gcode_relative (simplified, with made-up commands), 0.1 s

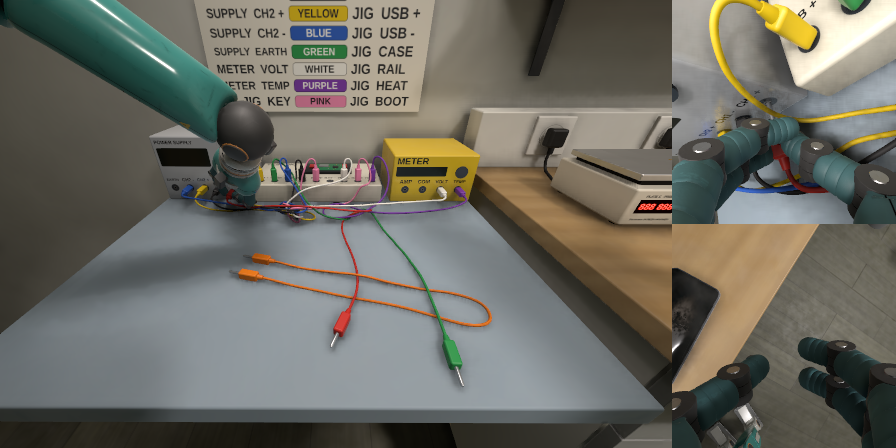R 451 -420 230, 14 -31 -94, -51 -84 20, 19, tips 0 -19 146, 12 18 147, -12 17 147. L 565 432 37, 43 63 -65, 0 -72 -70, 0, tips 0 7 144, 12 1 143, -12 -13 148. Base. Head 24 31. Camera 190 36 264, 78 35 -52, 41 -91 0

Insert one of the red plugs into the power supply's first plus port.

T1 G91 G1 X0.0 Y0.0 Z0.0 A0.0 B0.0 C0.0 S19.4
T2 G91 G1 X1.7 Y1.3 Z0.1
